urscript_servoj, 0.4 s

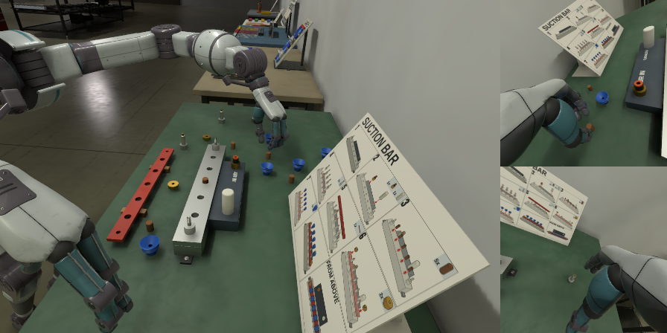R joints 138 59 -83 103 72 -80 48, 809 -311 180, 0 0 -100, 100 -6 0, 119, tips 21 -14 152, 30 130 154, 6 130 155. L joints 141 58 -103 87 95 -53 4, 877 359 69, 0 1 -100, -91 42 0, 28, tips 21 -34 153, 34 -82 155, 9 -82 155. Torso joints 270. Base. Camera 1069 -444 497, -25 80 -54, 94 33 5
servoj([2.4093, 1.0339, -1.4534, 1.8036, 1.2577, -1.3957, 0.8414]) # right
rq_move(0) # right
set_thumb([0.021, -0.014, 0.152]) # right
set_index([0.030, 0.130, 0.154]) # right
set_middle([0.006, 0.130, 0.155]) # right
servoj([2.4619, 1.0206, -1.7968, 1.5247, 1.6566, -0.9260, 0.0672]) # left
rq_move(196) # left
set_thumb([0.021, -0.034, 0.153]) # left
set_index([0.034, -0.082, 0.155]) # left
set_middle([0.009, -0.082, 0.155]) # left
set_torso([0.270])
set_base([0.000, 0.000, 0.0000])

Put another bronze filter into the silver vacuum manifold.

servoj([2.4533, 1.0222, -1.7973, 1.5260, 1.6467, -0.9173, 0.0689]) # left
set_middle([0.009, -0.082, 0.154]) # left
set_base([0.000, 0.000, -0.0002])
